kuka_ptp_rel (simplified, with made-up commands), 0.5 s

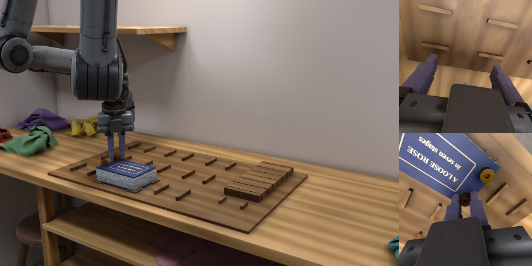R joints -4 -4 -74 83 43 -83 138, 162 117 71, 0 0 -100, -96 29 0, 19. L joints -25 -5 24 111 -52 -82 -35, 242 311 91, 0 0 -100, -89 -45 0, 94. Torso joints 699. Base. Camera -214 -990 452, 49 83 -27, 86 -51 0

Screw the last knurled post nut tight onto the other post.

R: PTP_REL {A1 -1.37, A2 -2.09, A3 0.49, A4 -1.75, A5 9.02, A6 1.76, A7 8.21}
R: GRIP(33.8)
L: PTP_REL {A1 -0.03, A2 -0.05, A3 0.16, A4 0.04, A5 -0.08, A6 -0.01, A7 -0.08}
